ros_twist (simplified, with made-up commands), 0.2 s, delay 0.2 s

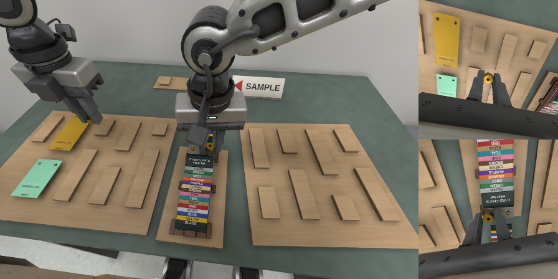R 339 30 68, -1 0 -100, -15 99 0, 23. L 362 288 103, 0 0 -100, -1 -100 0, 17. Base. Head 6 52. Camera 115 8 375, 62 7 -78, 11 -99 0

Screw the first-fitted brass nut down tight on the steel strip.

right_twist: {linear: {x: 0.000, y: 0.000, z: 0.000}, angular: {x: 0.04, y: 0.01, z: 2.05}}
right_gripper: {position: 0.023}
left_twist: {linear: {x: 0.000, y: 0.000, z: 0.000}, angular: {x: 0.00, y: 0.00, z: 0.00}}
left_gripper: {position: 0.012}
cmd_vel: {linear: {x: 0.000, y: 0.000}, angular: {z: 0.00}}
head: {pan: 0.00, tilt: 0.00}
